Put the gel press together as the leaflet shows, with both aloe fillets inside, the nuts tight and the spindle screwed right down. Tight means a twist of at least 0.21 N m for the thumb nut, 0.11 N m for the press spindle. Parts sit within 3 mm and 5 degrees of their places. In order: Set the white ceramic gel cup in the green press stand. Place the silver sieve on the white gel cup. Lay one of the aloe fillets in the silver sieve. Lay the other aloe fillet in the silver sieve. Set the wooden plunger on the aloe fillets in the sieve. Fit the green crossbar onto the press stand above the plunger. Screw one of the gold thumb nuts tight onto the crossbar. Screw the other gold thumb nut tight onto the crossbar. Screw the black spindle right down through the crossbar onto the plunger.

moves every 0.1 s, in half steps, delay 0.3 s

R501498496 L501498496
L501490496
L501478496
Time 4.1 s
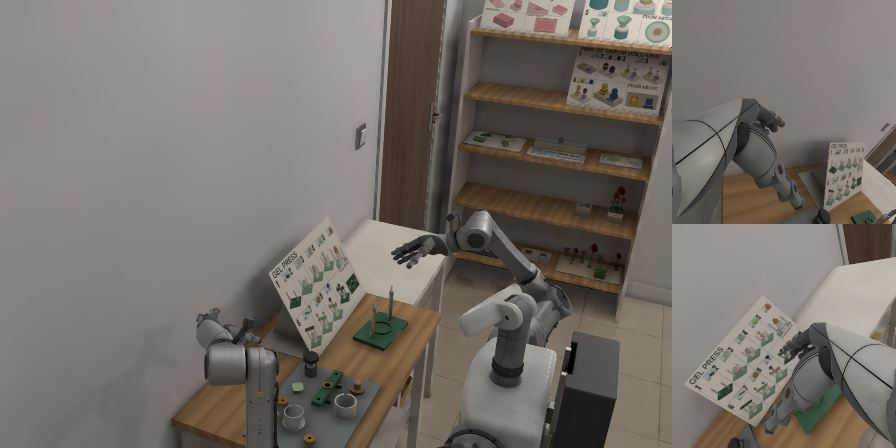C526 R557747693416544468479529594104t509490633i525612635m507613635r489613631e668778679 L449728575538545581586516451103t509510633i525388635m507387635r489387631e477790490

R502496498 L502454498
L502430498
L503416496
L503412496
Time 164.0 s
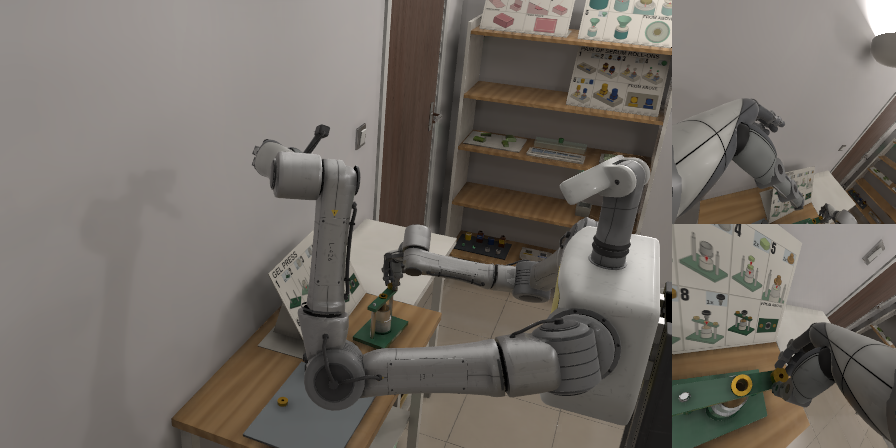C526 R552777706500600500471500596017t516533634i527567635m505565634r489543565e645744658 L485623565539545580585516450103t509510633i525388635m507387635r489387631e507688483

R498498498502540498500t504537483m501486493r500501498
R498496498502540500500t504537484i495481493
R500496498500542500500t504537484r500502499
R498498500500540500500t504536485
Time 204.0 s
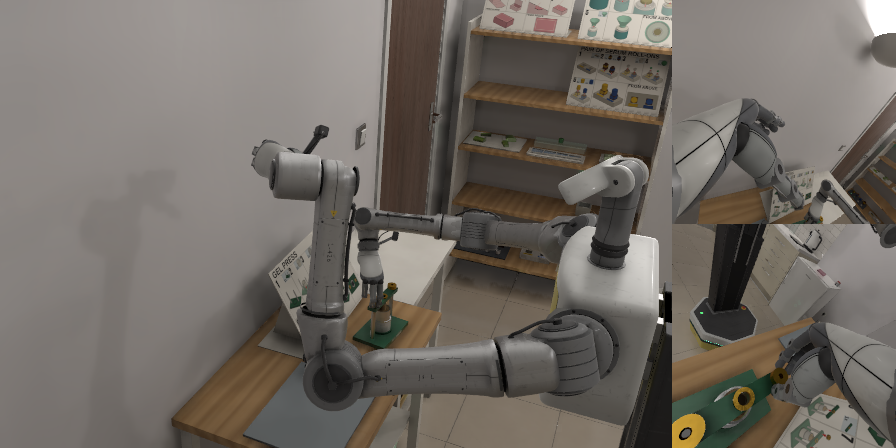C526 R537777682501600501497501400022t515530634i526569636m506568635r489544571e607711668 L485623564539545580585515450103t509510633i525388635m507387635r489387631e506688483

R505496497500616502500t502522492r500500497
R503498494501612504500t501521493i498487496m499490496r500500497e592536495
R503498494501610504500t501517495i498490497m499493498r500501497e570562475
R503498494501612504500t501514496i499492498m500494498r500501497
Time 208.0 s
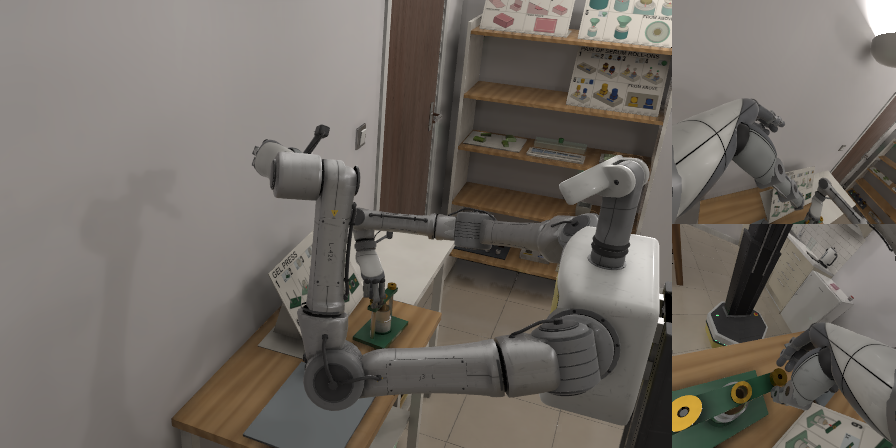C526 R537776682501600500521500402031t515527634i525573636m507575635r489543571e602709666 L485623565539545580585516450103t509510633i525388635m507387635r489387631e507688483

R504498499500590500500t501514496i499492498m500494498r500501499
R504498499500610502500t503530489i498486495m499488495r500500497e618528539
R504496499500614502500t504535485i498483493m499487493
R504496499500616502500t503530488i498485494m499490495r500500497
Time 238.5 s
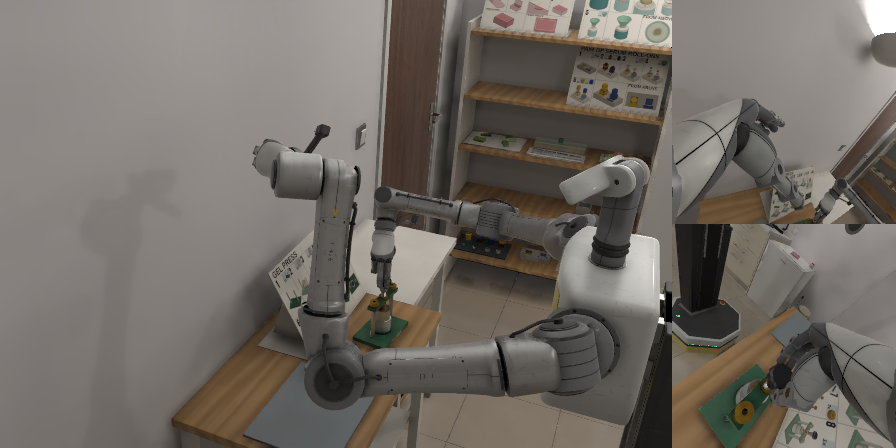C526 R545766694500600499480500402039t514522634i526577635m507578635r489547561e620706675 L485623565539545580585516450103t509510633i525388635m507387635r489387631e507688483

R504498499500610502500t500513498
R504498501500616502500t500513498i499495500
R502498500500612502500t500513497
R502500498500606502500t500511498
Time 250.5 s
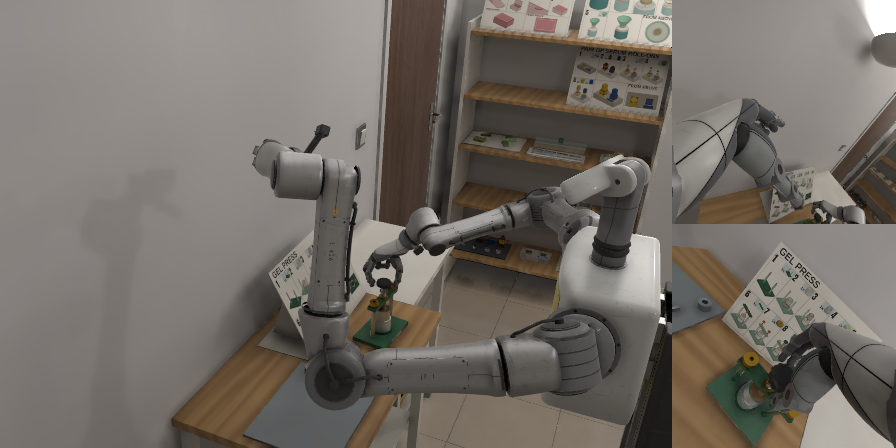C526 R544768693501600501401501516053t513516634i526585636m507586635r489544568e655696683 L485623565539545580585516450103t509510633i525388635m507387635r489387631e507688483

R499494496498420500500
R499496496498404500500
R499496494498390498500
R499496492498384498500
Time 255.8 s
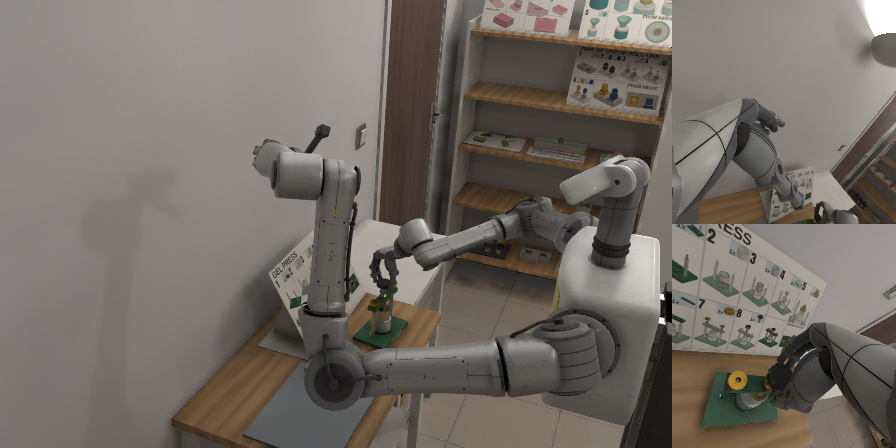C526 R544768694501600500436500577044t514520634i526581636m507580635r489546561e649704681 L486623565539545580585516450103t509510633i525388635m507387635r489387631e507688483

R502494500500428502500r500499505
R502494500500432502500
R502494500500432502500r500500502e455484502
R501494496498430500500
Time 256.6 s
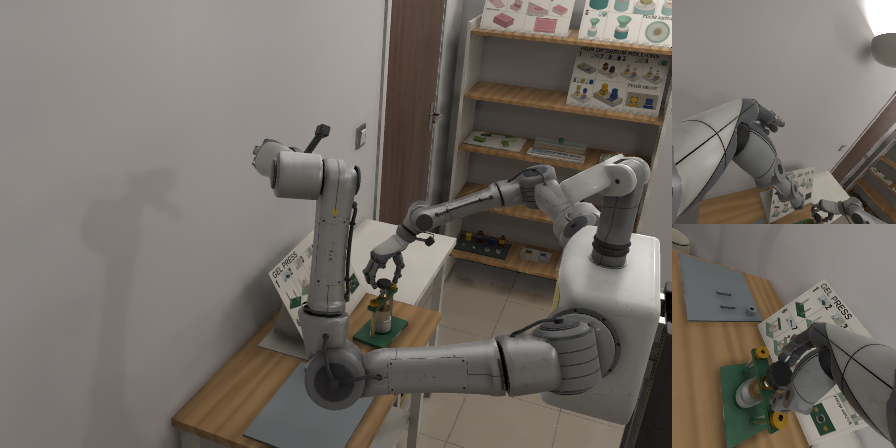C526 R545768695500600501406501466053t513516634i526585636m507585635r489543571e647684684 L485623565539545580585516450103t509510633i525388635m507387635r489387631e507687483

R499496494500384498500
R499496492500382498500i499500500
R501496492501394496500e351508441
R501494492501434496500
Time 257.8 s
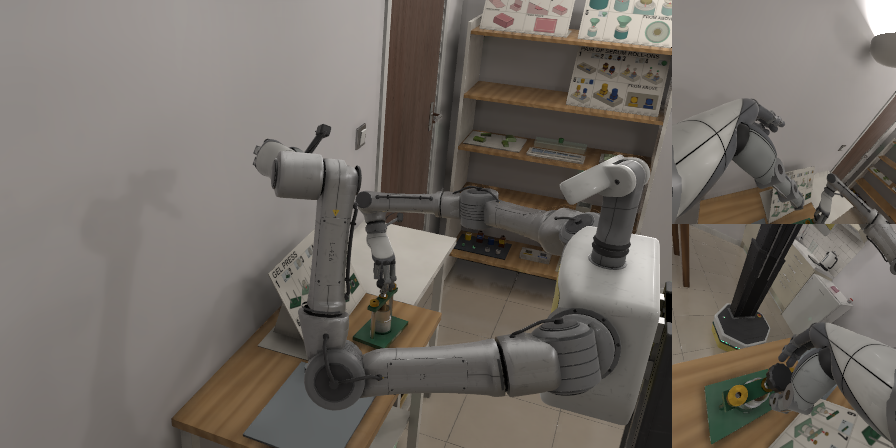C526 R545768694500600500521500402052t513517634i525585636m507585635r489544571e605695672 L486623565539545580585516450103t509510633i525388635m507387635r489387631e507688483

R506498499502590500500t501510499i500496499m500496499r500500499
R506498499500610502500t502524495i499490498m500490497r500500497e617488545
R505496497499614504500t503533490i499484496m500485495
R505494497499616504500t502529491i499486497m499488496r500500497
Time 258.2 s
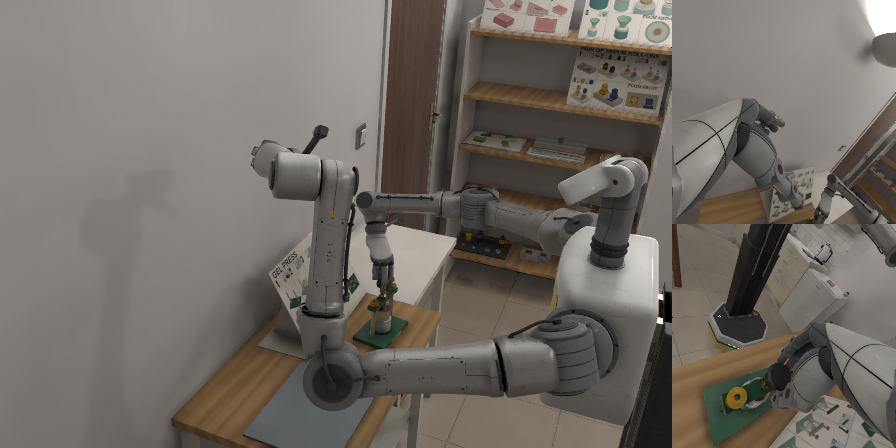C526 R544768694501600501508501400043t514520634i525579636m507579635r489544571e609695674 L485623564539545580585515450103t509510633i525388635m507387635r489387631e506688483

R505496497502614502500t502526493i499485497m499487496r500500497
R503494494501596504500t501522495i498488498m500489497r500500497e569452514
R503494494501578504500t501517496i498490498m500491498r500500497
R503496496499568504500t500512498i499493499m500494499r500501497
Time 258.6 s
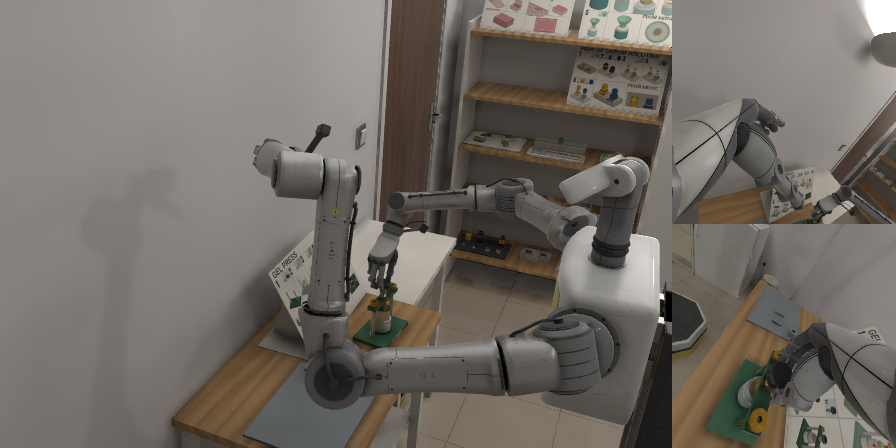C526 R544769694502600501433502426038t514524634i526578635m507578635r489544568e635691682 L486623565539545580585516450103t509510633i525388635m507387635r489387631e507688483

R503496496500566502500t500509498i499494499m500495499r500501497
R503496494502564502500t500506499i499495499m500496499r500501497e531522498
R503496492502564502500t500504499i499496499m500497499r500501498e533560495
R503498494502568502500t500504499i500497499r500501500e525574491
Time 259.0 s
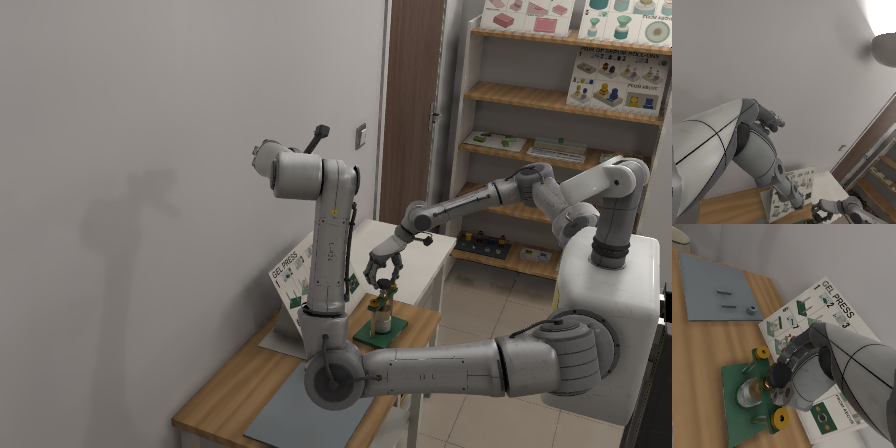C526 R545769694502600501402502478039t514523634i526579635m506578635r489544564e647682684 L485623565539545580585515450103t509510633i525388635m507387635r489387631e506688483

R503498496502586502500t500505499i500495499r500500501
R501498496504604503500t500509498i499493499m500494498r500500501
R501498496504614501500t500514498i499490499m500491498
R501498496504616501500t501517496i498489498m500490497r500501499
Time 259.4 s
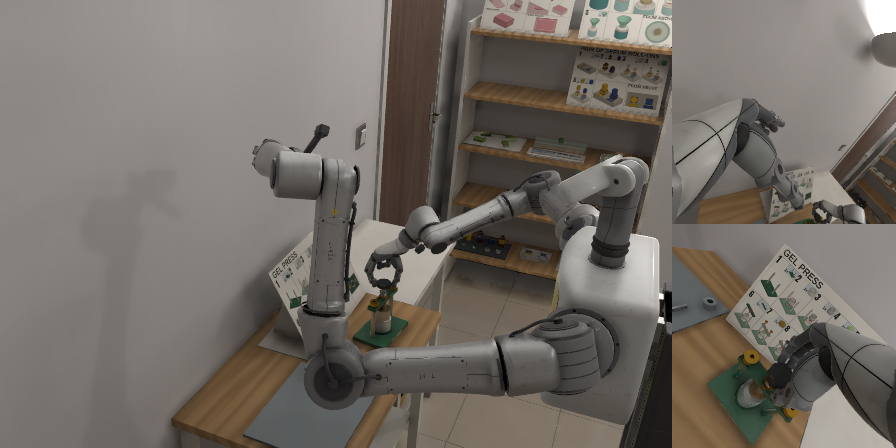C526 R545769694502600500403502525040t514523634i526579635m506579635r489545562e653690684 L485623565539545580585516450103t509510633i525388635m507387635r489387631e506687483

R501498496504616501500t501516497r500501498e406562477
R501496496502608498500t500512498i499493499m500494498r500501499e400544476
R501496496502568498500t500504500i500498500m500498500r500499500
R503496496502518498500t500500499i500501500m500501500r500499501
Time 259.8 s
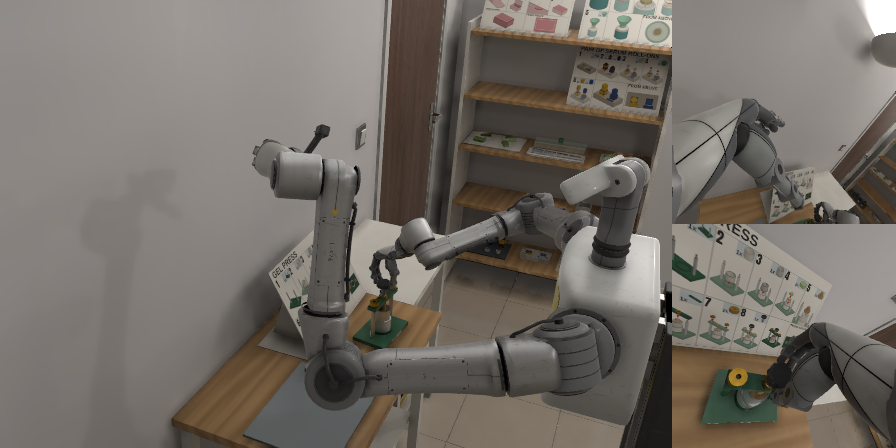C526 R545769694500600499449501586039t514523634i526579636m507578635r489545562e647705680 L485623565539545580585516450103t509510633i525388635m507387635r489387631e507688483

R503496496502458498500t500499500i500501500m500501500r500499501e525478512
R502498498500412498500i500501500m500501500
R504496499500390500500t500499500i500501500m500501500
R502496498498386502500t500498500i500503500m500503500e570438518
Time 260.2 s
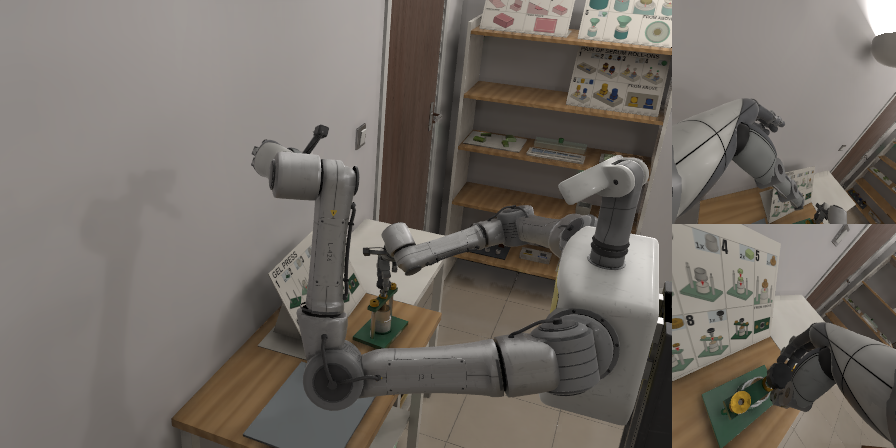C526 R545769694500600500496500600041t514522634i526579636m507579636r489545562e636710678 L485623565539545580585515450103t509510633i525388635m507387635r489387631e506688483

R503498496498384502500t499495500i500505500m500505500r500499503
R500496498498386502500m500505500r500499506
R500494498498404502500m500503500r500499506e501434510
R500492500497424504500r500499505
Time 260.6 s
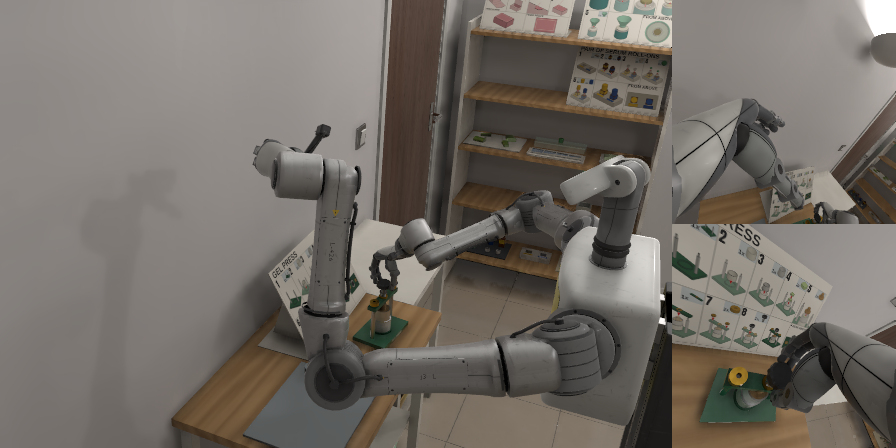C526 R545769694502600500432501573044t514521634i526582636m507581636r489545562e649699682 L486623565539545580585516450103t509510633i525388635m507387635r489387631e507688483

R502494500498434502500r500500503
R502494502498436502500r500500502
R502494500498434500500e458488500
R499494496498432500500r500500501
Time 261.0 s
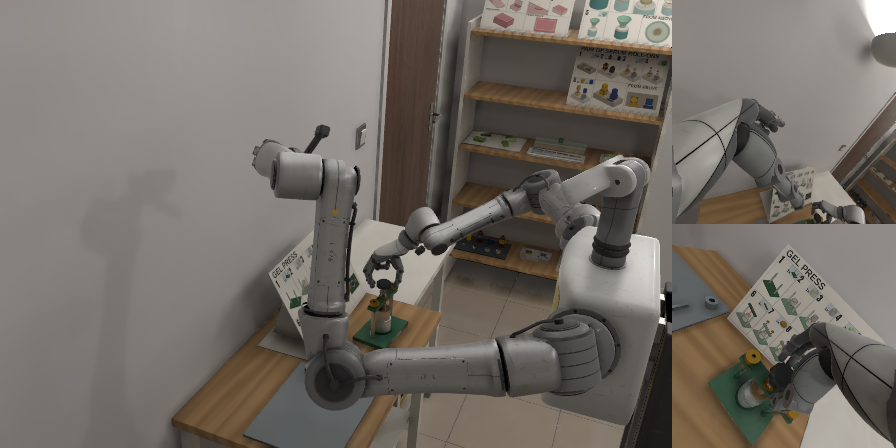C526 R545769693502600501401502511053t513516634i526585636m507586636r489544569e651686684 L485623565539545580585516450103t509510633i525388635m507387635r489387631e507688483

R497494494498428500500e446532495
R499496494498410500500
R501496494498394500500
R499498494496386499500e369544470
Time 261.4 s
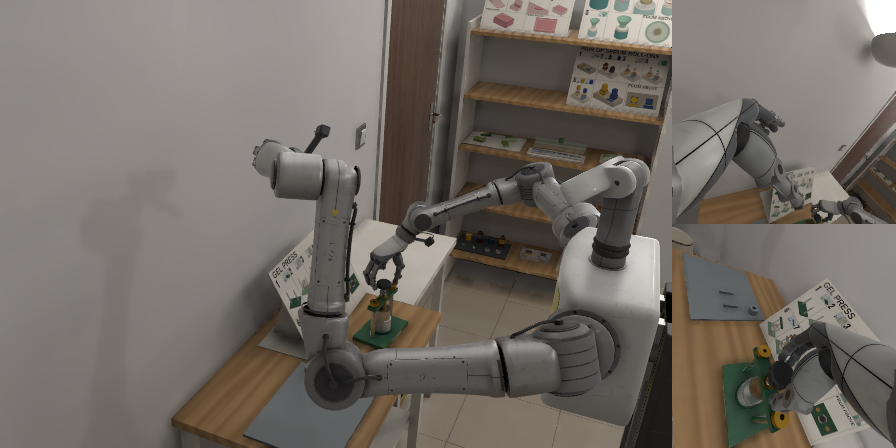C526 R545769694501600501406502465053t513516634i526586636m507586636r489544571e645683684 L485623565539545580585516450103t509510633i525388635m507387635r489387631e506688483

R499496494498384498500
R499494494498384498500
R501496492499394496500
R501494492501436496500
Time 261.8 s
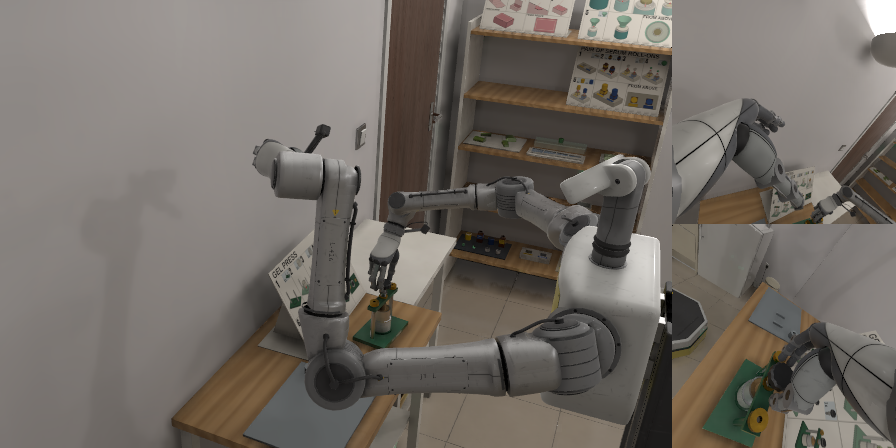C526 R545769694500600501453501412053t513516634i526586636m507586636r489544571e628691681 L485623565539545580585516450103t509510633i525388635m507387635r489387631e507688483

R503494492501476496500
hold
hold
R503498496502500498500t500502500i500497500m500498500
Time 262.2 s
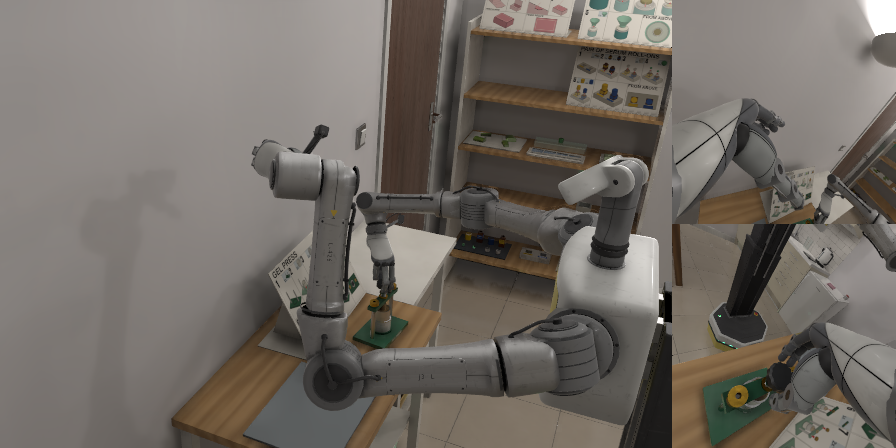C526 R544769694499600500519500402053t513516634i526586636m507586636r489544571e605695672 L485623565539545580585515450103t509510633i525388635m507387635r489387631e506688483

R501498496t501505500i500495500m500495500
R501498496502502500500i500494500m500495500
R503496496502510500500t501504500i500494500m500495500
R505496497502546500500t501504500m500496500e542494520
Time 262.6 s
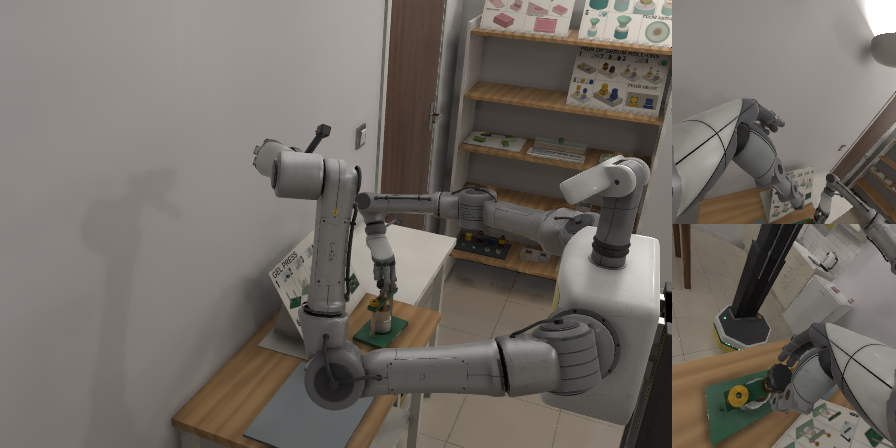C526 R545769694501600500522500402053t513516634i526585636m507585636r489544571e604695671 L486623565539545580585516450103t509510633i525388635m507387635r489387631e506688483

R505498497500588502500t501510499i499494499m500495499r500500499
R506496499500610502500t502524494i498489497m500489496r500500497
R506496499499616504500t503531491i498485496m500487495e626476540
R505496497501616504500t502525493i499488497m500490496r500500497
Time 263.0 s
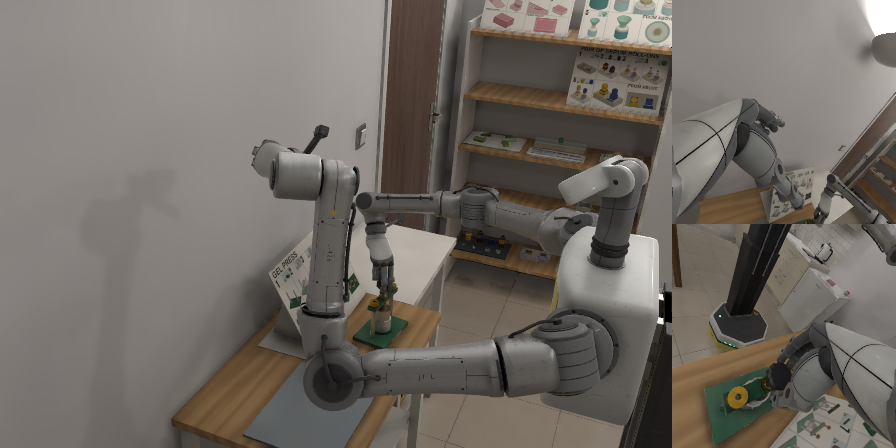C526 R544769694501600502508502400042t514521634i526579636m507579636r489544571e608694674 L485623564539545580585515450103t509510633i525388635m507387635r489387631e506688483

R505496497501612504500t501521495m500490497r500500497
R503494494499594504500t501517496i499489498m500491498r500500497e569452512
R503496494499574504500t500514498i499491499m500493499r500500497e533452507
R503496496501564504500t500510498i499493499m500495499r500501497
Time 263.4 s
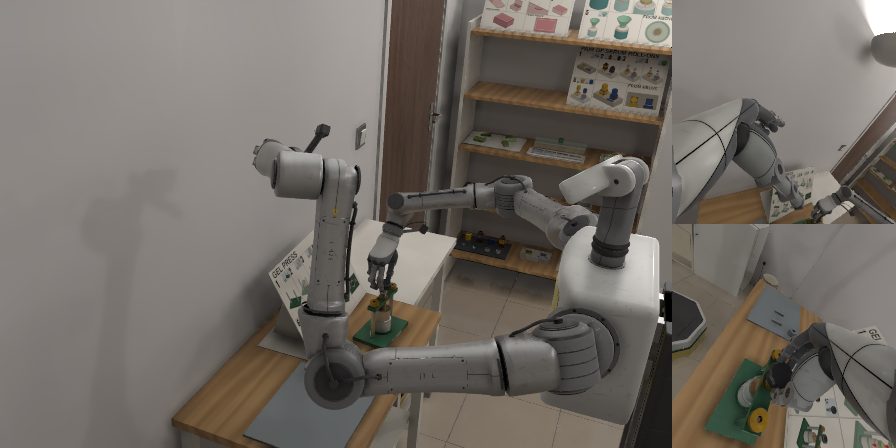C526 R544769694502600502433503426038t514524634i526578635m507578635r489544568e634689683 L485623565539545580585516450103t509510633i525388635m507387635r489387631e507687483

R505496497502560502500t500507499i499495499m500497499r500501497
R505496495500558502500t500505499i499496499m500498499e526512500 Le500500502
R503498492500560502500t500503499i499496499r500501499e531550498
R503498492502560502500t500503499r500500501e533574495
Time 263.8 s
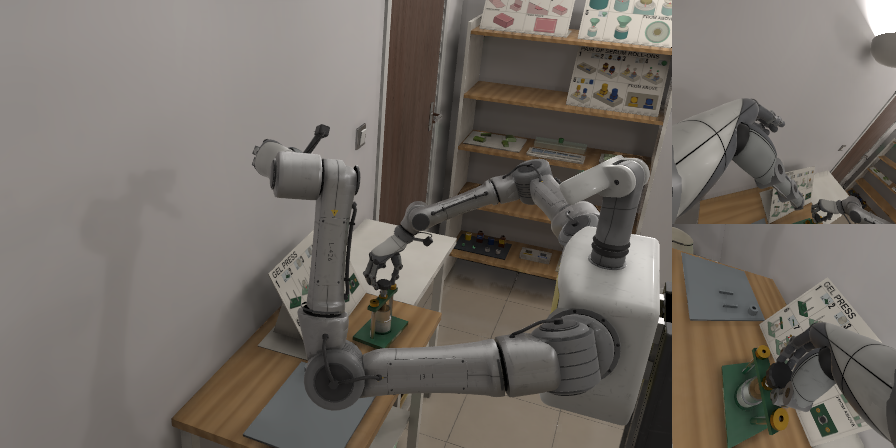C526 R544769694502600501403502476039t514523634i527578636m507578635r489544564e645679684 L485623565539545580585515450103t509510633i525388635m507387635r489387631e506688483

R503498494504570503500t500506499i499494499m500496499e523582491
R501498494504592503500t500511499i499492499m500493499r500500501
R501498496504608503500t501516497i499489498m500490497r500501499
R501498496504614503500t501517496i498488498m500489497r500501498
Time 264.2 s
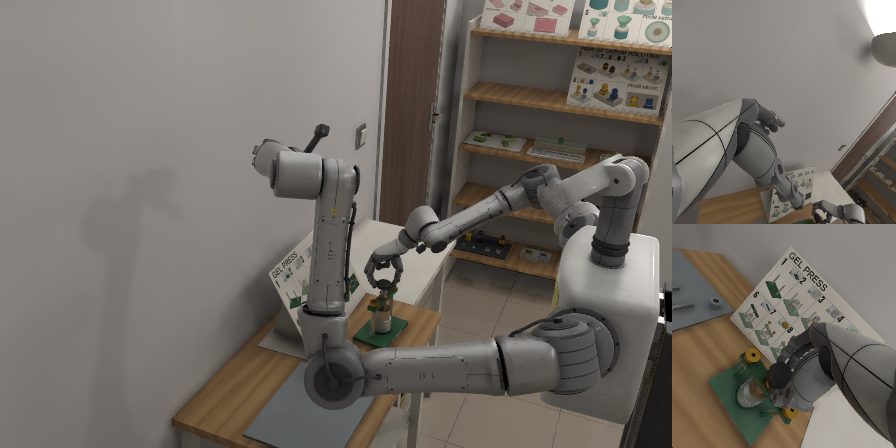C526 R545769694502600500402502518041t514522634i526579635m507579635r489545562e652685684 L485623565539545580585516450103t509510633i525388635m507387635r489387631e506687483

R501498496502616500500t500514497i498491498m500492498e422566481
R501498496502616500500t500510498i499493499m500494499r500501498
R501496496504594499500t500506499i499496499m500497499r500500499
R501496496504550499500t500501500i501500500m500500499r500500501
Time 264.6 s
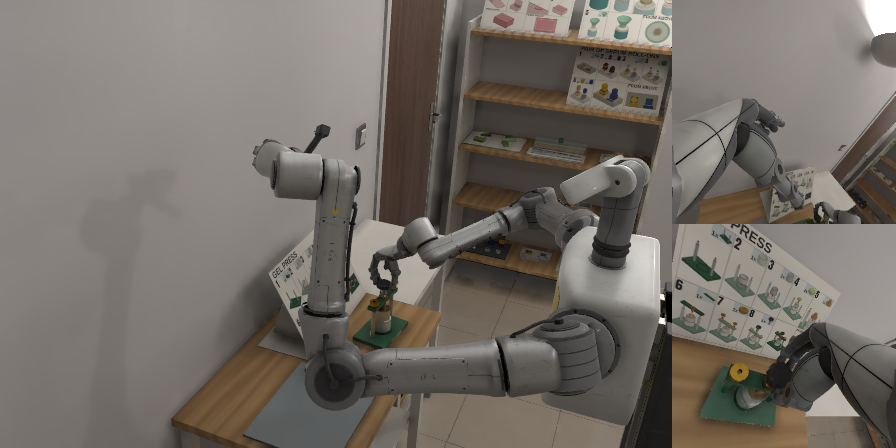C526 R545769694501600500439500579039t514523634i526578636m507578635r489546562e649701682 L485623565539545580585516450103t509510633i525388635m507387635r489387631e506687483

R500496498502494498500t500501500i500501500m500501500
R502496498500438498500t500499500i500501500e540468516
R502498498500400498500i500501500m500501500
R504498499500386500500i500501500m500501500
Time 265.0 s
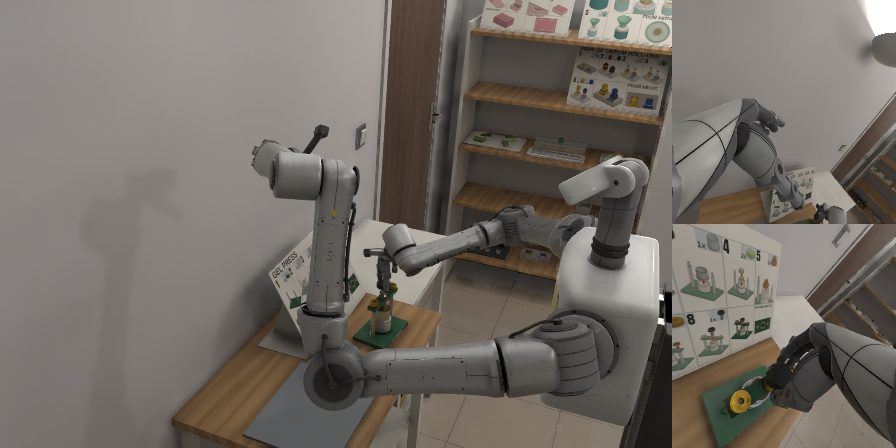C526 R545769694500600500497500600040t514522634i526579636m507579635r489546561e635711677 L485623565539545580585515450103t509510633i525388635m507387635r489387631e506687483

R502496498498384500500t499496500i500504500m500505500e564436517
R503496496498384500500t499495500i499505500m500505500r500498504
R500496498498394502500r500498506
R500494498497414504500r500498507e493434509
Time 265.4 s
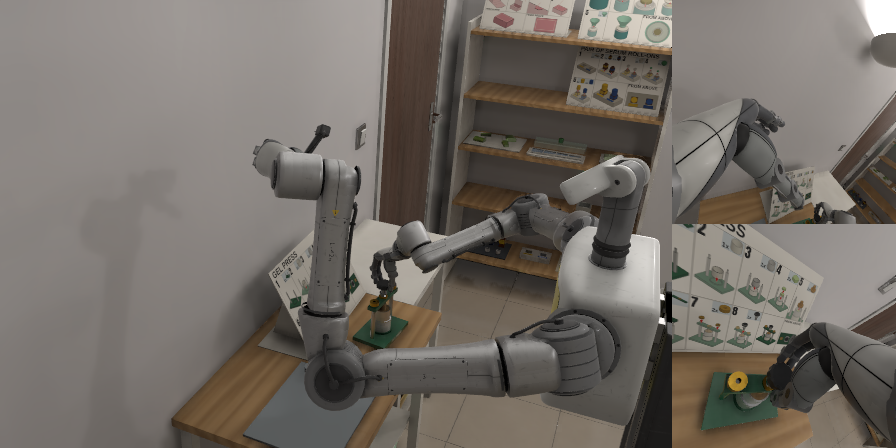C526 R545769694502600501441500581043t514521634i527580636m507580635r489546562e647702681 L486623565539545580585516450103t509510633i525388635m507387635r489387631e506687483

R500494500497428504500r500499505
R502494502498434502500
R502494500498436500500
R500494498498436500500r500500501e462512499
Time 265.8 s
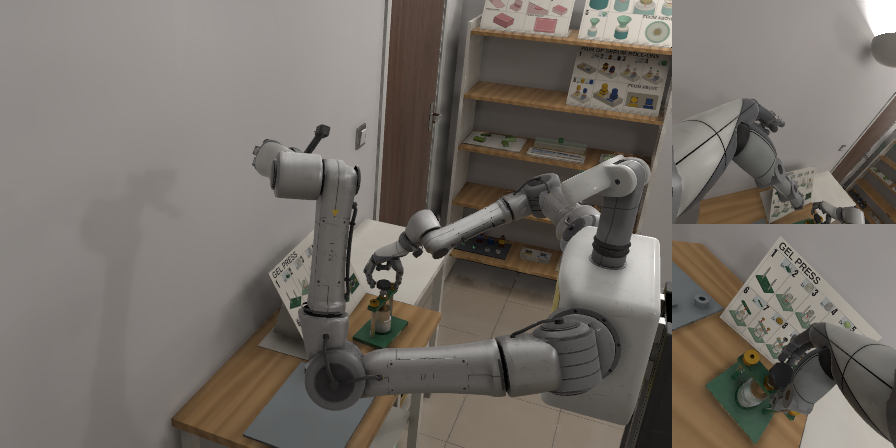C526 R545770693502600501402502519053t513516634i526585636m507585636r489544568e652688684 L485623565539545580585516450103t509510633i525388635m507387635r489387631e507688483

R499494494498434500500e466548495
R501496494498424498500
R501498496498406498500
R499496494496390499500
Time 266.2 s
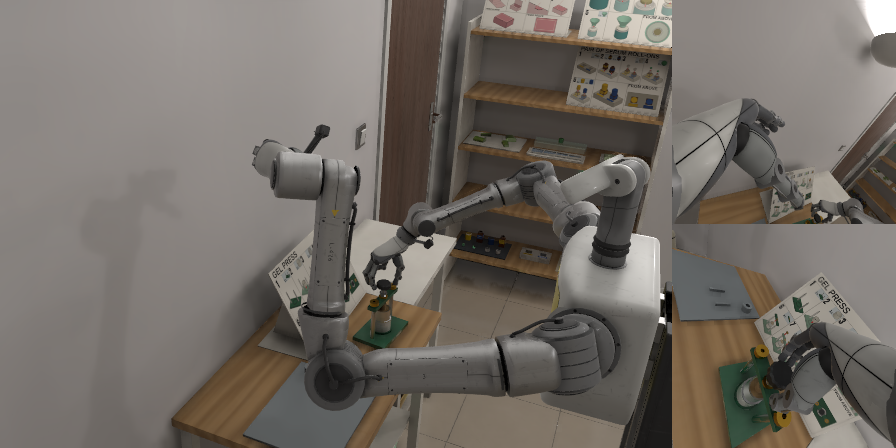C526 R545770695501600502404501473053t513516634i526585636m507585636r489543571e646682684 L485623565539545580585516450103t509510633i525388635m507387635r489387631e507687483

R497496492496384497500
R499496492498384498500
R499496492499386496500e343506442
R501494492499406496500e365496443
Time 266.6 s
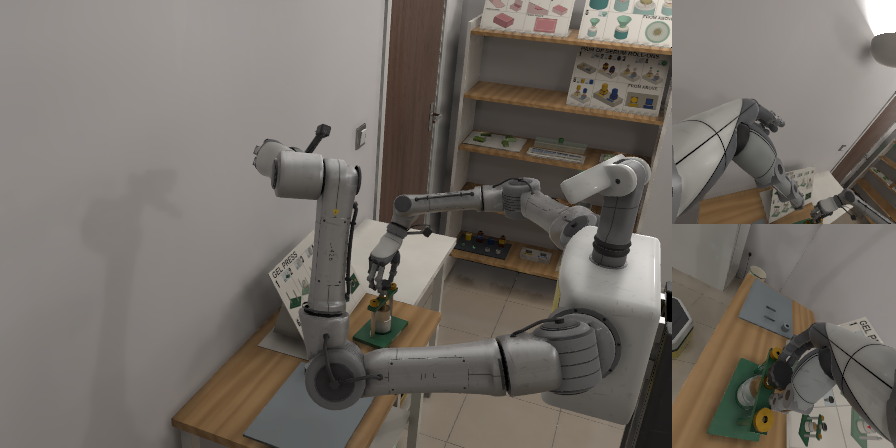C526 R545770695500600502440501420053t513516634i526585636m507585636r489543571e633693682 L485623565539545580585516450103t509510633i525388635m507387635r489387631e507687483

R501490494501448496500
hold
hold
hold
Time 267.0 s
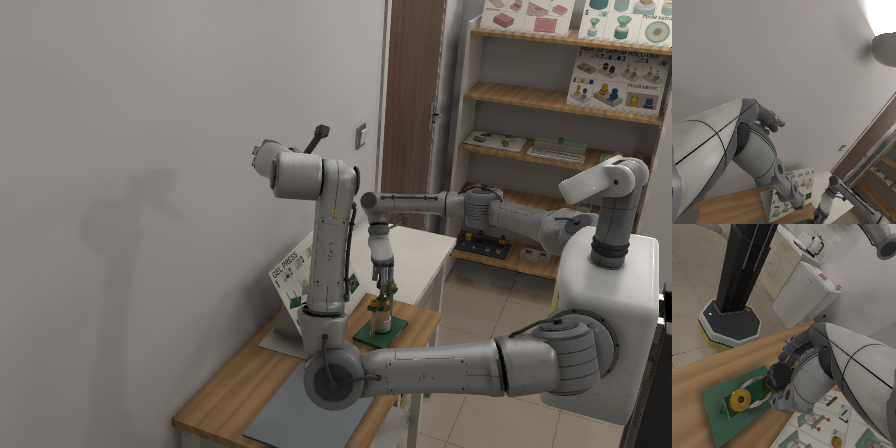C526 R544770694499600500514500401053t513516634i526585636m507585636r489543571e607696673 L485623565539545580585515450103t509510633i525388635m507387635r489387631e506688483

Rt501503500i500497500m500496500
Rt501505500i500495500m500495500
Ri500495500m500495500
R503498496500510500500t501504500i500495500m500495500
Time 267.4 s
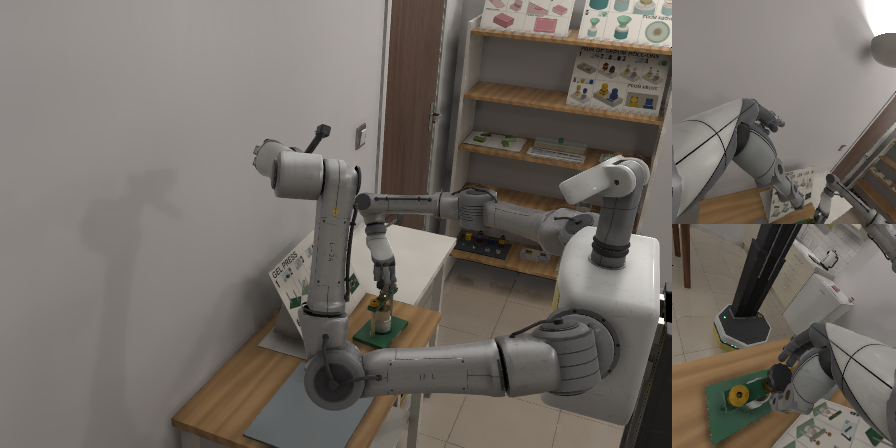C526 R545769694501600500521500402053t513516634i526585636m507585636r489543571e604695672 L486623565539545580585516450103t509510633i525388635m507387635r489387631e506687483

R505498497502548502500t500501500i500499500m500499500
R505498497502588502500t500509499i500495499m500496499r500500499
R506496499500610502500t502521496i499490498m500491497r500500497e621488545
R504494499499616504500t503530491i498486496m499487495
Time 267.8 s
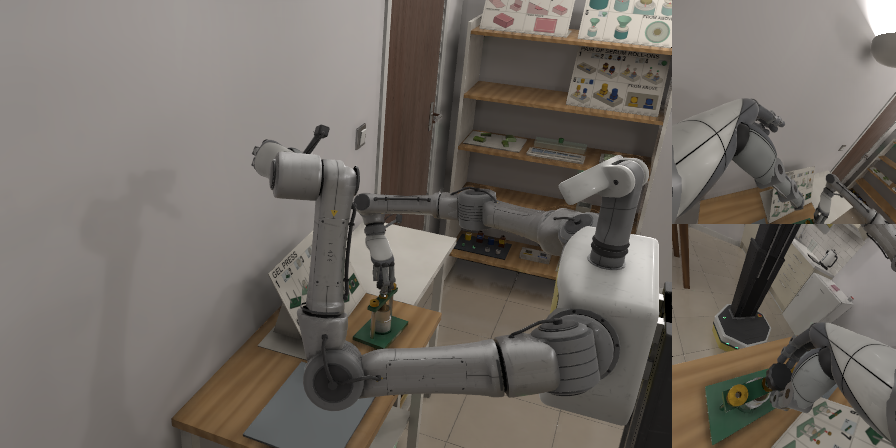C526 R544769694501600500518500402043t514520634i526580636m507580636r489543571e604696672 L485623565539545580585515450103t509510633i525388635m507387635r489387631e506687483

R505494497499616504500t502525493i498487497m499489496r500500497
R503494496499612504500t501522495m500488497r500500497e602456520
R503494496499594504500t501518496i499488498m500489497r500500497
R503494496501576504500t500515497i499490499m500492498r500500497e539452507
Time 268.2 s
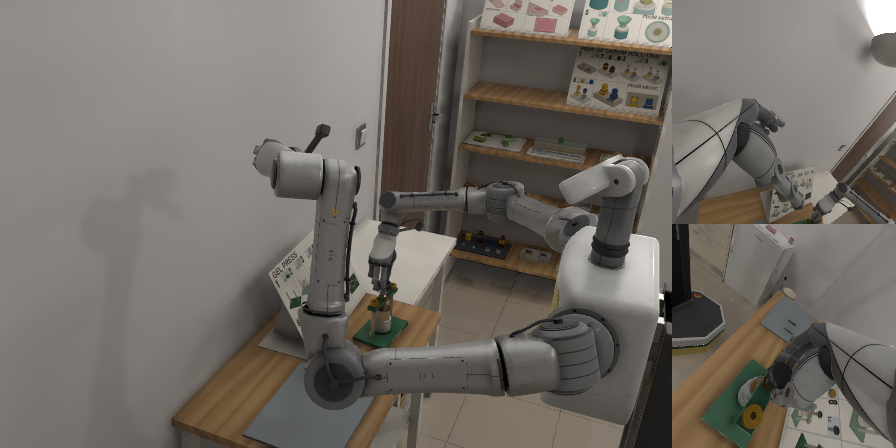C526 R544770694502600502450502414038t514524634i526578635m507578635r489543569e628693681 L486623565539545580585516450103t509510633i525388635m507387635r489387631e506687483

R503496496502566502500t500511498i499493499m500494498r500501497
R503496496502562502500t500507499i499495499m500496499r500501497
R503496494499562504500t499505499i499496499m500497499e526516500
R503496494499562504500t499503499i499496499r500501499e533558496
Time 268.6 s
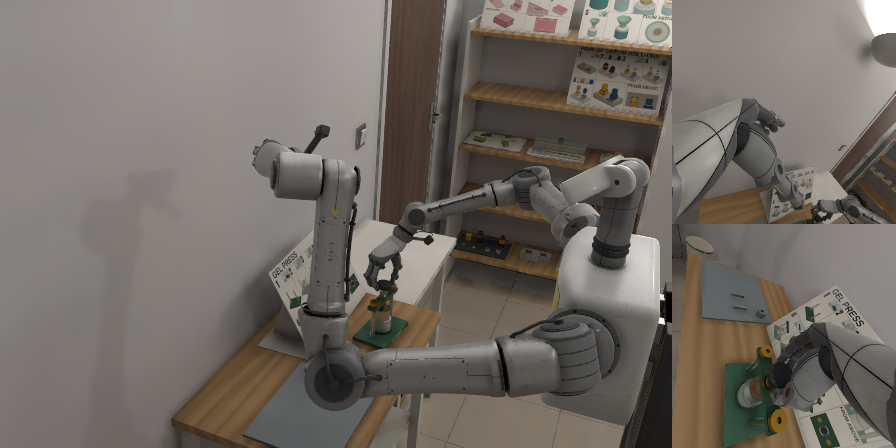C526 R545770694502600501406502466038t514523634i526578635m507578635r489543565e644683684 L485623564539545580585516450103t509510633i525388635m507387635r489387631e506688483

R503496494502564502500t499503500i500497500m500497500r500501501e531576492
R503498496502578502500t499505499i500495499m500496499
R503496496504598503500t500510499i499493499m500494499
R501498496504612501500t500509498m500493498r500501499
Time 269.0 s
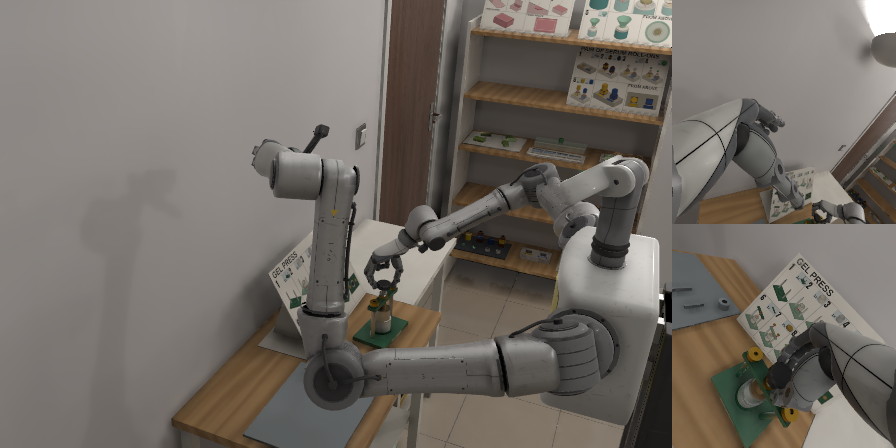C526 R545770694502600500401502510040t514522634i526579635m507578635r489545562e651685684 L485623565539545580585516450103t509510633i525388635m507387635r489387631e506687483

R501498496504616501500t499507499m500494498r499501498
R501498496502616500500t499505499i499495499m500496499e416570476
R501498496502614500500t499505499i499496499r500500499e400550476
R503496496502582498500t500503500i500498500m500499500
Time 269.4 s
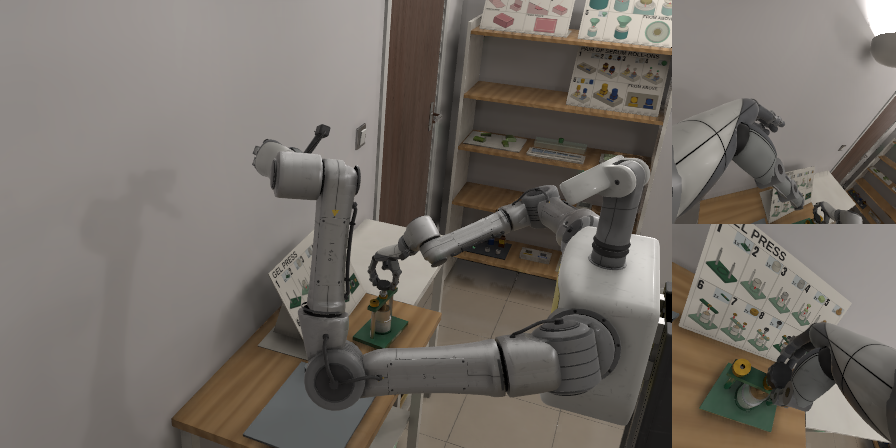C526 R545770694501600500428501570039t514523634i526579636m507578636r489546563e651700682 L485623565539545580585516450103t509510633i525388635m507387635r489387631e506688483

Rt500501500i500501500m500501500r501500501
R503496496503476496500t500501500
R502496498502424498500t500499500i500501500m500501500r500500501e552460519
R504496499500394500500i500501500m500501500
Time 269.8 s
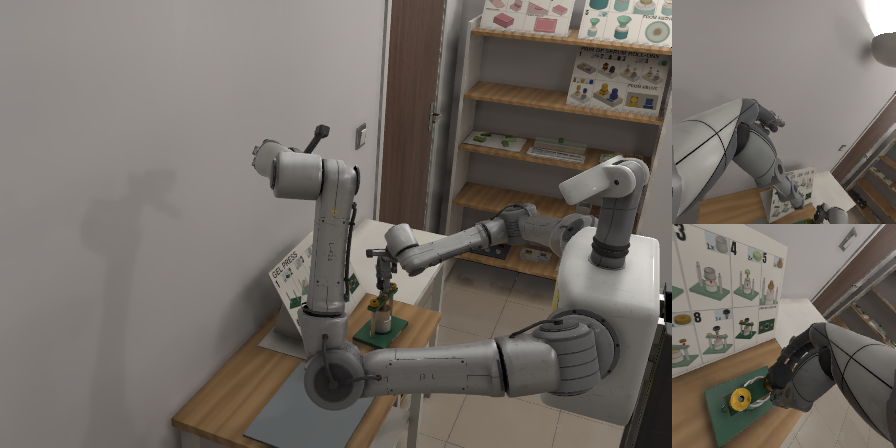C526 R545770694499600499495501600040t514522634i526579635m507578636r489546562e636710678 L485623565539545580585515450103t509510633i525388635m507387635r489387631e506688483

R504496499500384500500t500498500i500502500m500502500
R500498498498382502500t499495500i500506500m500506500r500499501
R500498498498384502500r500498505e535430513
R500494498498400502500i500503500r500498506
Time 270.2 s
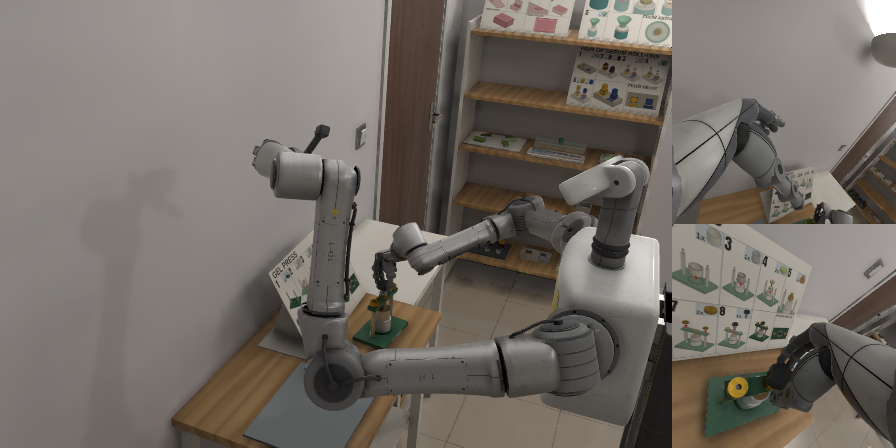C526 R545770694501600501455500589043t514521634i526580636m507580636r489546563e644704681 L485623564539545580585516450103t509510633i525388635m507387635r489387631e506687483

R500492500497420504500t500499500m500500499r500499506e487434508
R502494498497432504500r500499504e473444506
R502494500500436502500
R502494500500438500500
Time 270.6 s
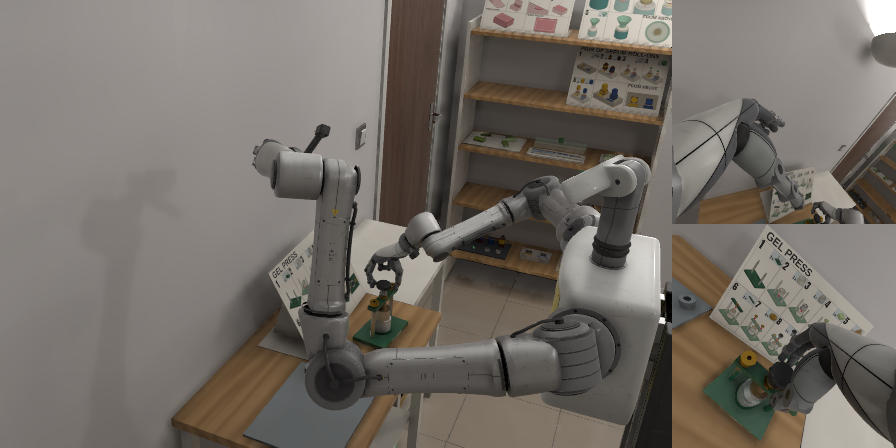C526 R545770694502600501404502529053t513516634i526586636m507586636r489544567e652690684 L485623565539545580585516450103t509510633i525388635m507387635r489387631e507687483

R498494498498436500500r500500501e466522497
R499494494498436500500
R501496494498424500500
R501496496498404498500
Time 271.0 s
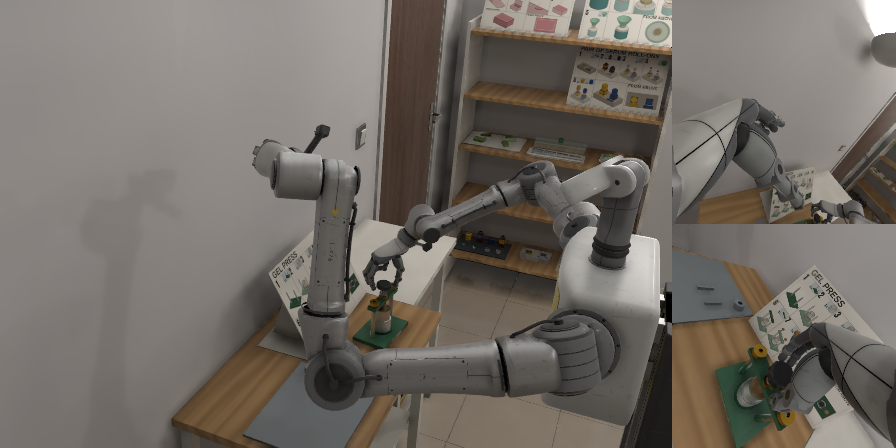C526 R545770695501600502402501482053t513516634i526586636m507585635r489543571e647681684 L485623565539545580585516450103t509510633i525388635m507387635r489387631e506688483

R499496494498390498500
R497496494498384498500
R499496494498384498500
R499496492498384498500e341510440
